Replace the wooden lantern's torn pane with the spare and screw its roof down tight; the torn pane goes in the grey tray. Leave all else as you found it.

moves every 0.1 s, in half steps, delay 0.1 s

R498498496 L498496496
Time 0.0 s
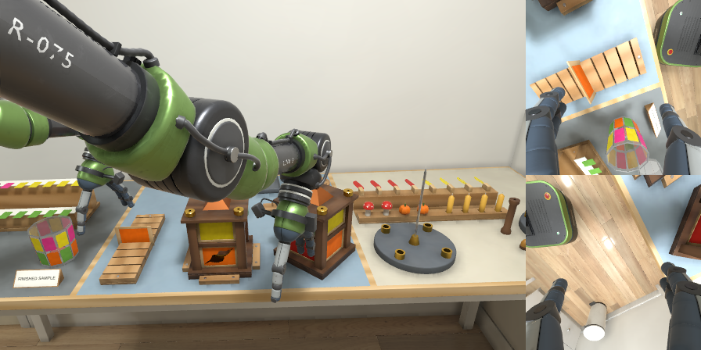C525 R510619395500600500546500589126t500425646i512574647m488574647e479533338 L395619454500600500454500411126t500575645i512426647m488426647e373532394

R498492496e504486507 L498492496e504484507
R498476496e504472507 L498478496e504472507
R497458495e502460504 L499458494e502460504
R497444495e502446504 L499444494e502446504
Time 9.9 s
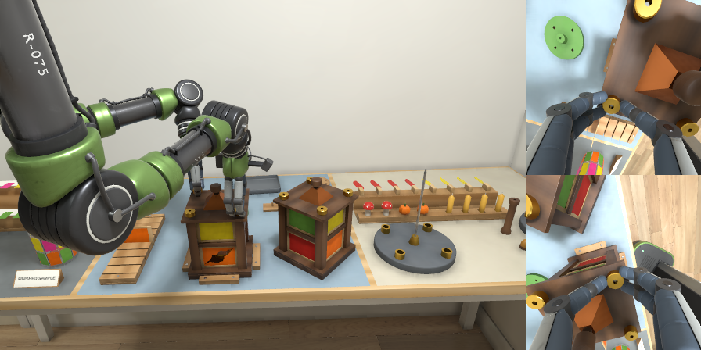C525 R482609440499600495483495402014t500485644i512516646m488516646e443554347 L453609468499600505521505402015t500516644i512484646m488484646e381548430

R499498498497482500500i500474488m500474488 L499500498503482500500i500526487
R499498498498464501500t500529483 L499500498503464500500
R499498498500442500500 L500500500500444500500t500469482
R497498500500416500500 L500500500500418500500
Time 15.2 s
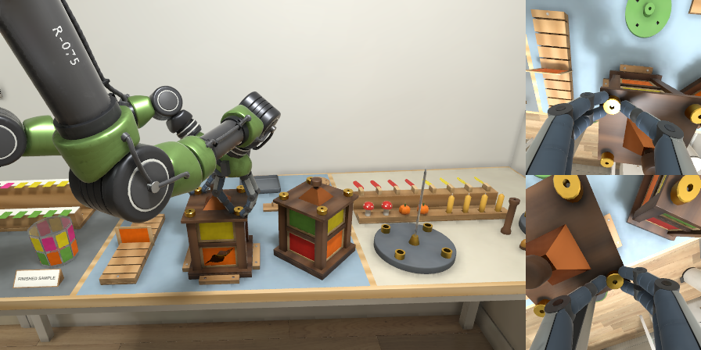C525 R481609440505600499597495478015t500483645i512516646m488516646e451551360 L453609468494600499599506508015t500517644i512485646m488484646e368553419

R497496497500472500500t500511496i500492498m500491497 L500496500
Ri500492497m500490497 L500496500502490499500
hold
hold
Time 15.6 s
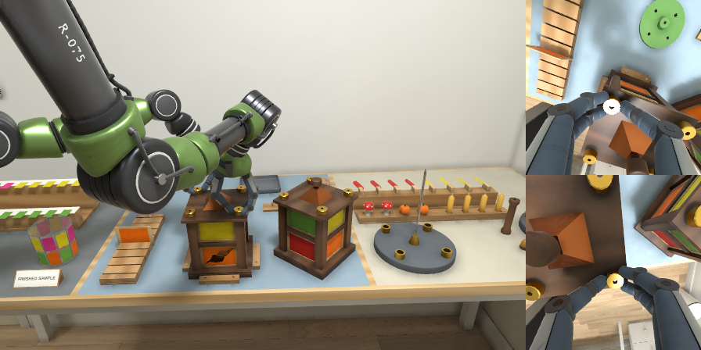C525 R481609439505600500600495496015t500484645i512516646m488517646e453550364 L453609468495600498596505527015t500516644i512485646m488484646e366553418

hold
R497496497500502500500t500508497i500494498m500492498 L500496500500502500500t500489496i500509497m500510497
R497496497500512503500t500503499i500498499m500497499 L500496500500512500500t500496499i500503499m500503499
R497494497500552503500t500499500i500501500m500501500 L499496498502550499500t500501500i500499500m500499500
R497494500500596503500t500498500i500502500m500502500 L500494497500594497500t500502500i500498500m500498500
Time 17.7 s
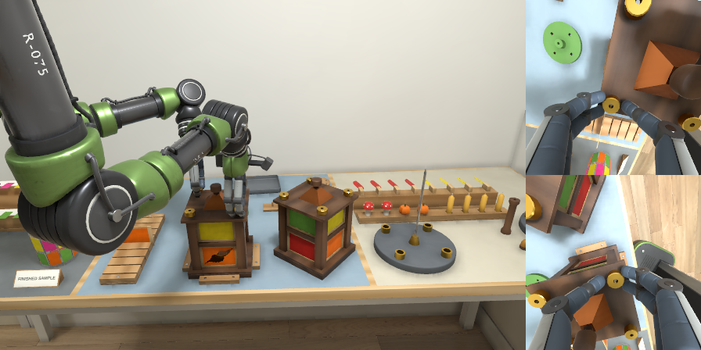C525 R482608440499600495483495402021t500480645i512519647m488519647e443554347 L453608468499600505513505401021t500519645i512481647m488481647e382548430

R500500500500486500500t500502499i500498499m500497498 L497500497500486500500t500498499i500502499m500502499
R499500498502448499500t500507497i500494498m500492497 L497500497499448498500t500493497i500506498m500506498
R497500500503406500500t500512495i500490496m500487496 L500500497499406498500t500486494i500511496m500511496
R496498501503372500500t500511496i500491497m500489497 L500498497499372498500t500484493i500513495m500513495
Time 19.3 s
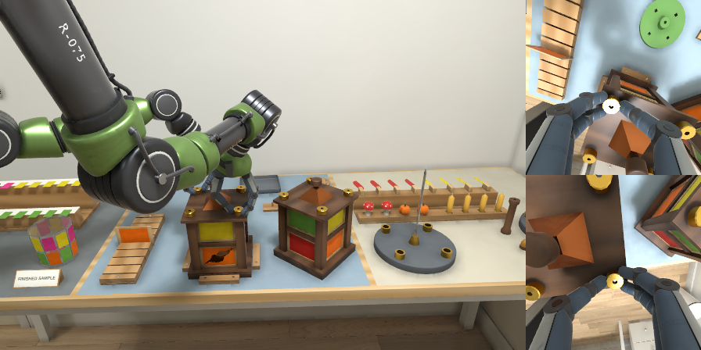C525 R481609440505600500600495496015t500483644i512516646m488516646e453550364 L454609468495600498596505526015t500516644i512484646m488484646e366553418

Rt500511496i500492497m500490497
Rt500509497i500494498m500492498 Lt500488496i500510497m500509497
R499496496500502500500t500503499i500498499m500497499 L500498500502502499500t500496499i500503499m500503499
R499496496500512500500t500499500i500501500m500501500 L500496500502512499500t500501500i500499500m500499500
R497496497501552502500t500498500i500502500m500502500 L499496498502552499500t500502500i500498500m500498500
R497494500501596502500t500497500i500503500m500503500 L500494497500596500500t500503500i500498500m500498500
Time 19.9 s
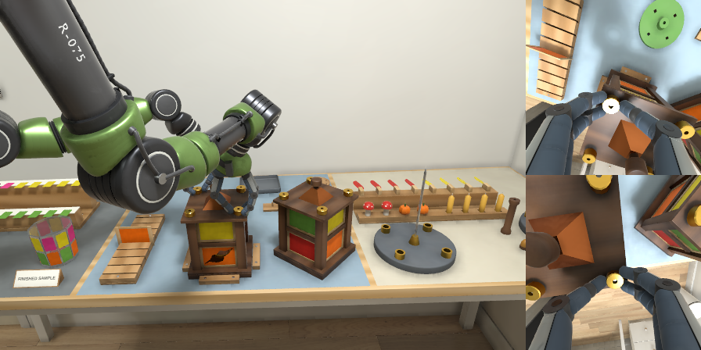C525 R481608439505600499600495493018t500482644i512517646m488518647e453550363 L454609468495600499597505524018t500517645i512482647m488482646e366553418

R497494500501630502500 L500494497499630498500t500503500i500498500m500498500
R498496501501646502500 L502496496497646497500
R500498503501652502500i500502500m500502500 L500496494497654497500m500499500
R500498503502654499500t500499500 L500498494499656496500t500502500i500499500m500498500
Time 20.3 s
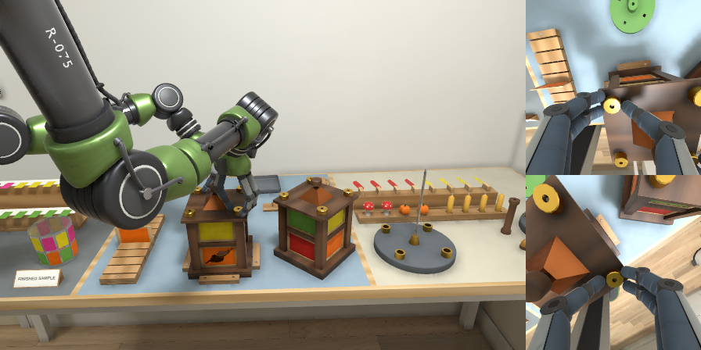C525 R481608439504600497580495440023t500480644i512519646m488520647e449552356 L453608468494600502595506468023t500520645i512480647m488480646e370552422

R501500502502654499500t500498501 L499498496500656497500i500499500
R503500500500646497500i500502501m500501500 L496500495500648500500t500502501i500499500
R503498503502608499500t500498501 L496500495498610501500i500499500m500499500
hold
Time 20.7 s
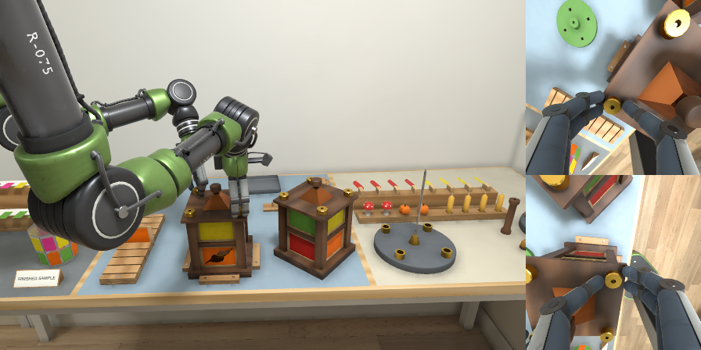C525 R482608439500600493501493400027t500478645i512522647m488522647e443554348 L453608468499600506531506405027t500522645i512479647m488478646e380549430

Lt500501500
R497500500502510499500
L499498498
R497500497
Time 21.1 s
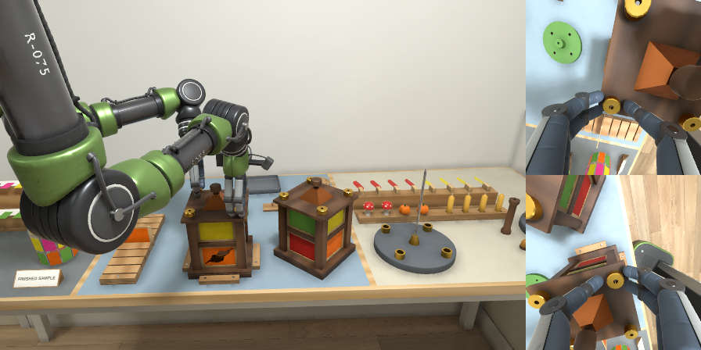C525 R482608440499600495483494402028t500477646i512522647m488522647e443554348 L453609468499600505513505401028t500523646i512478647m488478646e382548431

hold
Rt500504500i500495500m500496500 Lt500496500i500504500m500504500
R499500498500498500500t500505500i500494500m500495500 L499498498502498499500t500495500i500505500m500505500
R499500498500494500500t500505500i500494500m500495500 L499498498502496499500t500495500i500505500
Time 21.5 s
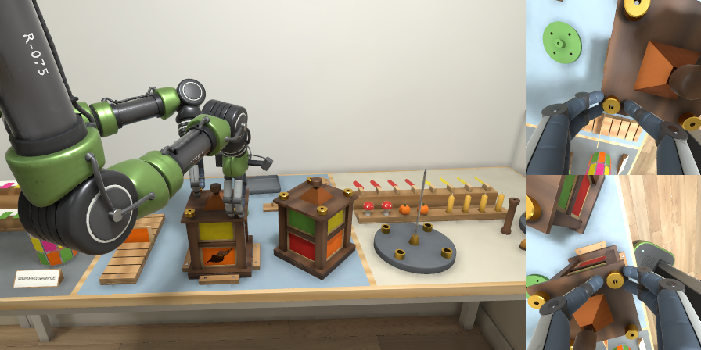C525 R482608440499600495482495402026t500478646i512521647m488521647e443554347 L453608468499600505513505401027t500523645i512479647m488479646e382548431

Rt500501500i500499500m500499500 L497500497502494499500t500495500i500505500m500505500
R499498498501486502500t500505498i500496498m500496498 L497500497499486498500t500497499i500502499m500503499
R499500498501448502500t500511495i500491496m500491496 L497500497499448498500t500492496i500506497m500507497
R497498500503406500500t500517492i500486494m500487495 L500500497497406500500t500487494i500510496m500511496
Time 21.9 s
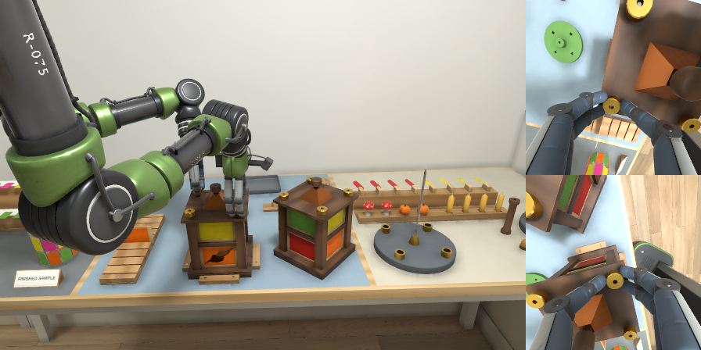C525 R482608440499600495485495401019t500482645i512517647m488518647e443554347 L453608468499600505516505401018t500518646i512483647m488482647e381548430

R497498500503372500500t500516493i500488495 L500498497499372498500t500486494i500511496m500512496
R494496500504354502500m500488496 L502496496499356498500t500486494i500511496m500513495
R494496500504346502500i500489496 L502496499499348498500t500485494i500512496m500514495
R495496497503344503500 L502496499499346498500
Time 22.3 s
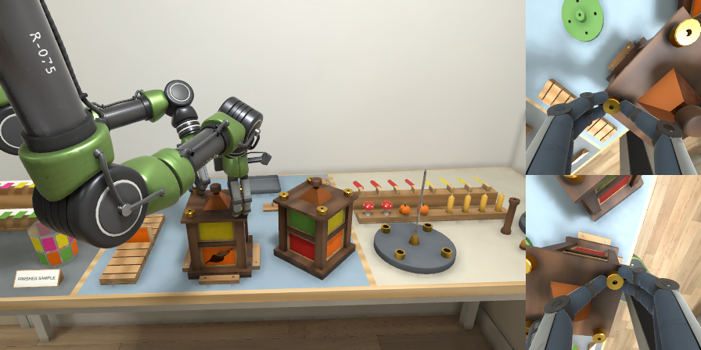C525 R482609440502600495541494409015t500484644i512515645m488516646e446553351 L453609468496600504567505426015t500516644i512485646m488483646e375551426

R496496495501344502500 L501498502500346497500
R498496494500352500500 L501498502502354499500
R498496494498392501500 L501498502503392497500
R499496496498438501500
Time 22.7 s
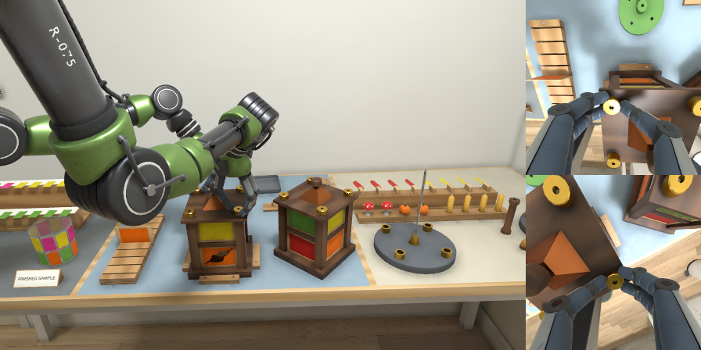C525 R481609440506600499595494469015t500484644i512515645m488516646e451551360 L453609468494600499600506499015t500516644i512485646m488483646e368553419

hold
L502498499502490499500
hold
hold
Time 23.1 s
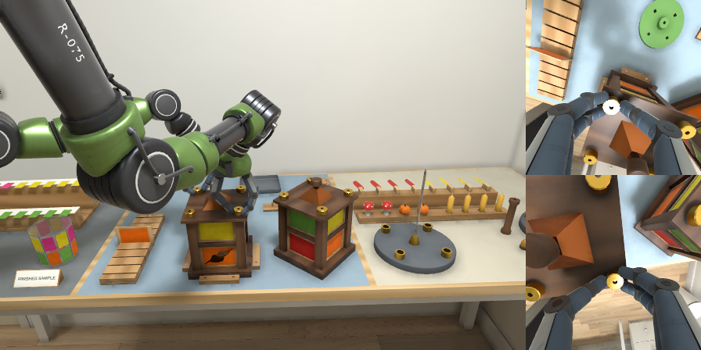C525 R481609439505600500600495496015t500484644i512515646m488516646e453550364 L453609468495600499597505526015t500516644i512485646m488483646e366553418

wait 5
R500494497
hold
hold
R499496498
hold
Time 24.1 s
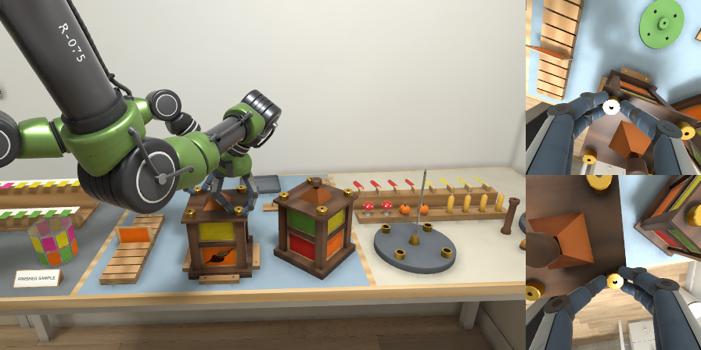C525 R481609439505600499600495496015t500484644i512515646m488516646e453550364 L454609468495600499596505526015t500516644i512485646m488483646e366553418

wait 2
R497494497501502502500t500508497i500494498m500494498 L499498498500502500500t500493497i500506498m500507498
R497494497501512502500t500499500i500499500m500499500 L499496498499512498500t500499500i500501500m500501500
R497492497501550502500t500498500i500501500m500501500 L499494498499550498500t500501500i500499500m500499500
R497492500501594502500t500497500i500502500m500502500 L500494497500594497500t500503500i500497500m500497500
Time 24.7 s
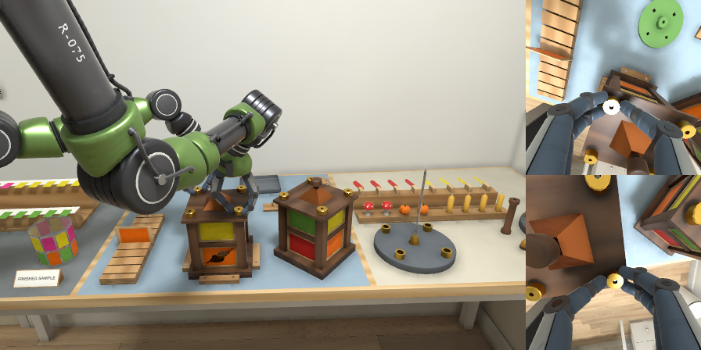C525 R481608439505600500600495492017t500482644i512516646m488518646e453550363 L454608468495600499597505523017t500517645i512484646m488482647e366553418

R496494501501630502500i500503500m500502500 L499494496500630497500t500503500i500497500m500497500
R496496501501646502500 L500496494500646497500m500497500
R498498501501652502500 L500496494499654496500
R500500503500654500500 L500498494497656497500
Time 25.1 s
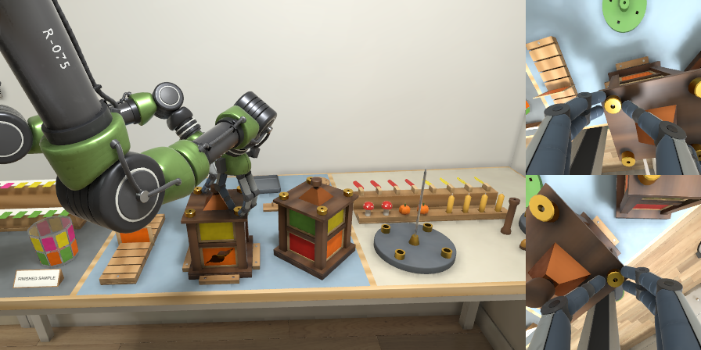C525 R481608440503600496573495432022t500480644i512519646m488520646e449552356 L453608468495600502591505458023t500521645i512481646m488479647e370552421

R503502500500656500500i500500499 L499498496499656498500t500501500i500498500
R504502502500648497500t500499500i500501499m500501499 L496500495500648500500t500502500
R503500503503608497500t500498501i500502500m500502500 L496500495500608500500i500498500
R500498503 L496500495498564501500t500502501
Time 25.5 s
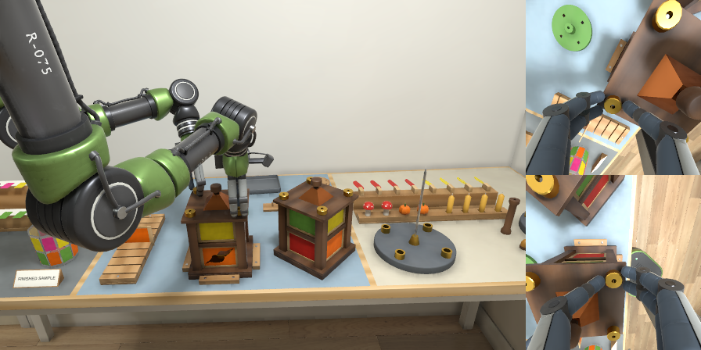C525 R482608439499600493500493400023t500479644i512520646m488520646e444554349 L453608468499600506531506405026t500522645i512479646m488478647e378549428

Rt500498501i500502501 L497498497i500499500
hold
L499498498500502500500
R499500498500502500500t500499500
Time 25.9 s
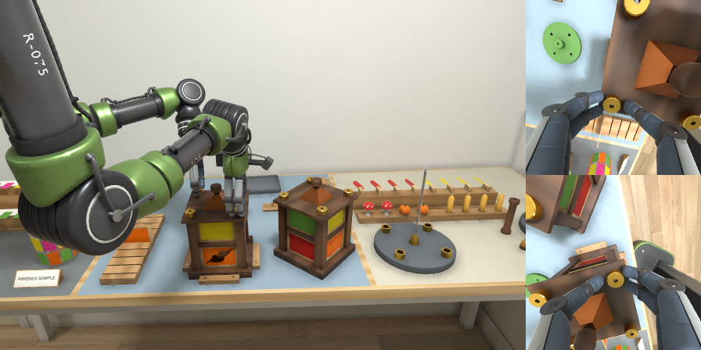C525 R482608440499600495483495402027t500478645i512522646m488521646e443554347 L453608467499600505512505401028t500523646i512478647m488478647e382548430

Rm500501500
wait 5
R497500497
hold
hold
R497500497500498500500t500505500i500495500m500496500 Lt500494500i500505500m500505500
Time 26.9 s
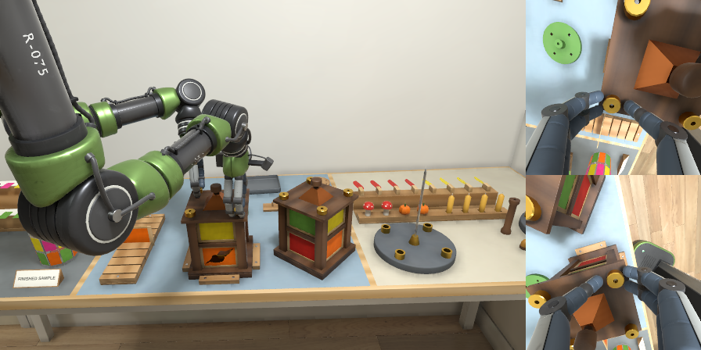C525 R482608440499600495482495402028t500477646i512522647m488522646e443554347 L453608467499600505512505401028t500523646i512478647m488478647e382548430

R497500497500496500500 L499500498500496500500
R499500498500494500500t500505500i500495500m500496500 L499500498500494500500t500494500i500505500m500505500
R499500498500494500500t500504500i500496500m500496500 L499500498500492500500t500498500i500501500m500501500
R500500500500468500500t500501500i500499500m500501500 L500500497499468498500t500492497i500505498m500505498
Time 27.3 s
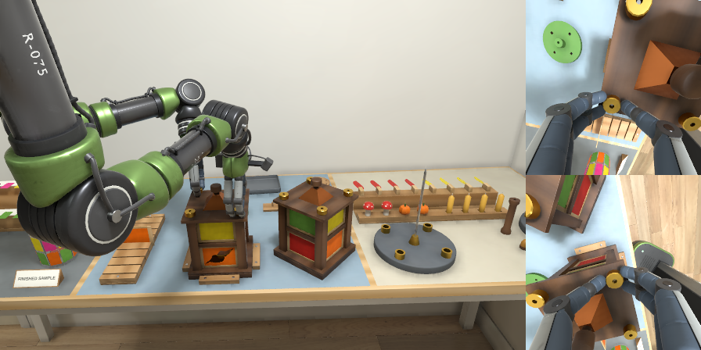C525 R482608440499600495484495401019t500481646i512518647m488518646e443554347 L453608467499600505514505401019t500518646i512482647m488482647e382548430

R497498500500426500500t500506498i500495498m500496499 L500500497499426498500t500486494i500510496m500511496
R497498500503386500500t500512495i500490496m500492497 L500498497499388498500t500482492i500513495m500514495
R494498500504362502500t500516493i500488495m500488496 L502498499499362498500t500484493
R494496500504352502500t500516493i500488496 L502496499499352498500t500484493i500513496m500514495
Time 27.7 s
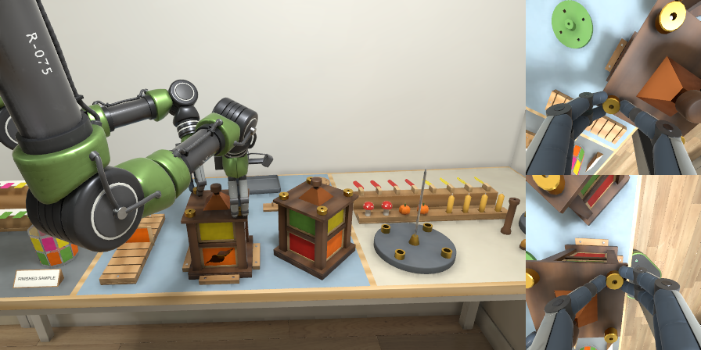C525 R482609440501600494523494403016t500483645i512516646m488516646e444554349 L453609467497600504551505414015t500516645i512484646m488484646e378550428

R493496498503348503500t500516493i500488496m500489496 L503496500500348497500
R495496497501346502500 L501498502502346499500
R496496495500346500500 L500498503502346499500
R495496494500370500500 L500498503502372499500
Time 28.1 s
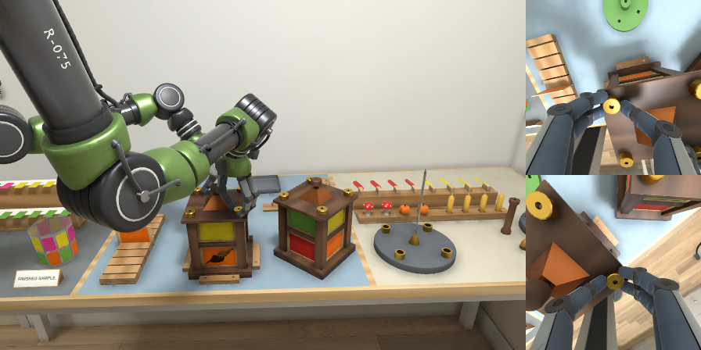C525 R481609440505600497587494451015t500484645i512515646m488516646e449552356 L454609468494600501598506480015t500516645i512484646m488484646e370552421

R496496495498416501500 L498498501503416497500
L500498500
R497496497498484501500 L500498500502484499500
hold
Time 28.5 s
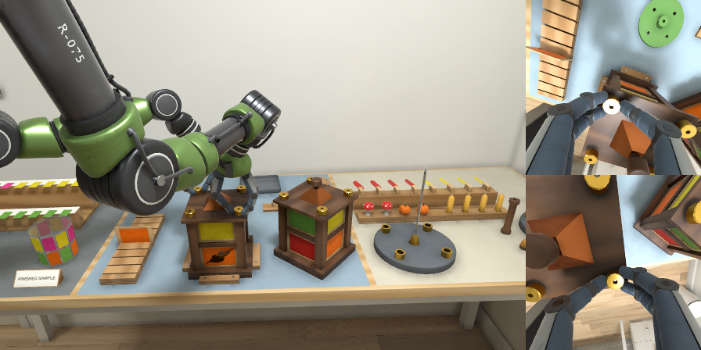C525 R481609439505600499600495496015t500484644i512516646m488516646e453550363 L454609468495600499596505526015t500516645i512484646m488484646e366553418

hold
hold
R499496498500502500500t500508497i500494498m500494498 L499498498502502499500t500492497i500506498m500507498
R497496497501512502500t500501500i500499500m500499500 L500496500502512499500t500501500i500501500m500501500
R496494498501552502500t500499500i500501500m500501500 L499496498502552499500t500502500i500499500m500499500
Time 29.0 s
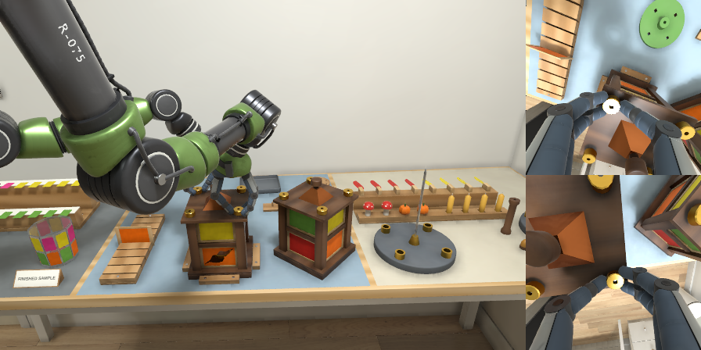C525 R481609439505600499600495496015t500484645i512516646m488517646e453550364 L454609468495600499596505526015t500516645i512484646m488484646e366553418

R497494500501596502500t500497500i500503500m500502500 L500494497499596498500t500502500i500498500m500498500
R497494500501630502500t500496500i500504500m500503500 L500494497499630498500t500503500i500497500m500496500
R498496501501646502500 L502494496497646497500i500497500
R498498501501652502500t500499500 L500496494499652496500
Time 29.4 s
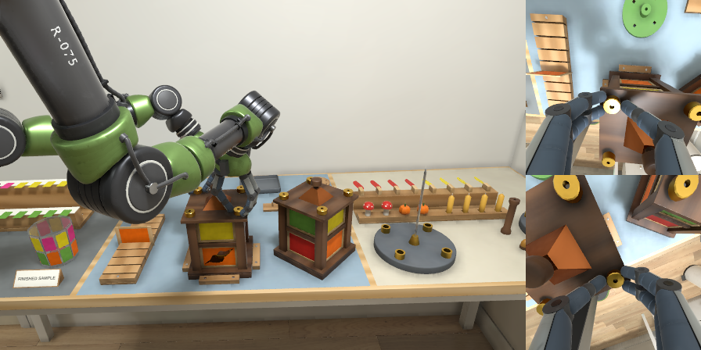C525 R481608439505600498591495458021t500481645i512519647m488519646e450551359 L454608468494600501599506487021t500519645i512481647m488481647e368553420

R500498503502654499500t500499500i500501500 L500498494499656496500t500501500i500498500
R501500502502656499500t500499500i500501500m500501500 L498500494499656498500t500502500m500499500
R503500503502648499500t500498500 L496500495500648500500
R503500503503608497500i500501500m500501500 L496500495500608500500i500499500
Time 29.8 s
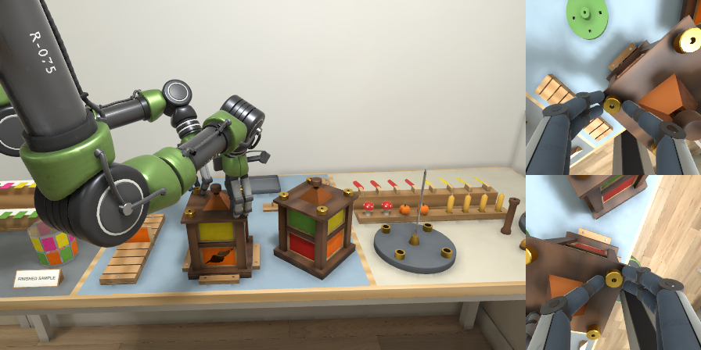C525 R481608439501600494530494405025t500479645i512521647m488521647e445553350 L453608468497600505557505418026t500522645i512479647m488479647e376550427

L497498497498564501500
R498498501502526499500
hold
L499500498500502500500
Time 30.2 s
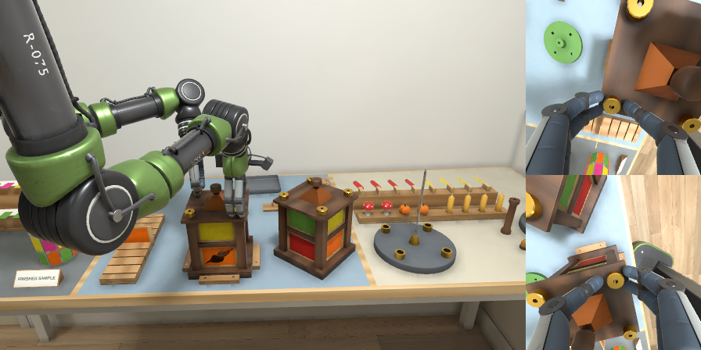C525 R482608440499600495484495401027t500477645i512522647m488522647e443554347 L453608467499600505513505401028t500523645i512478647m488478647e382548430

hold
hold
Rt500503501i500495500m500496500 Lt500497501i500504500m500505500
R497500497500498500500t500504501i500494500m500495500 L497498497500498500500t500496501i500505500
R499500496500496500500t500504500m500495500 L497498497500496500500t500495500i500505500m500506500
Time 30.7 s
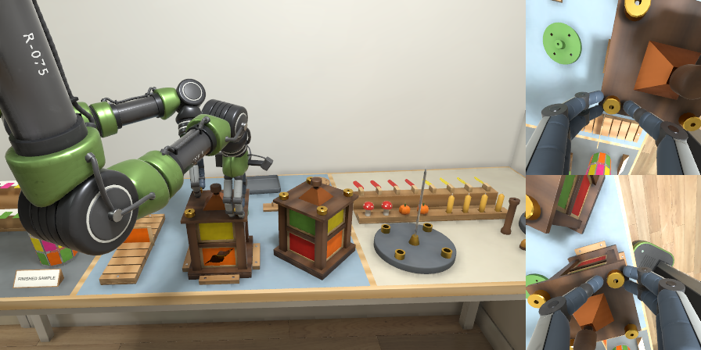C525 R482608440499600494482494402026t500478645i512521647m488521647e443554347 L453608467499600505512505401026t500522645i512479647m488479647e382548430

R500500497503494500500i500499500m500498500 L497498497500494500500t500497500i500502500m500501500
R500500500503484500500t500505498i500496498m500497499 L497500497500486500500t500495498i500503499m500504498
R498500501503448500500t500510496i500491497m500493497 L499500498499448498500t500490496i500507497m500508497
R497500500503406500500t500514494i500488495m500489496 L500500497499404498500t500486493i500512495m500513495
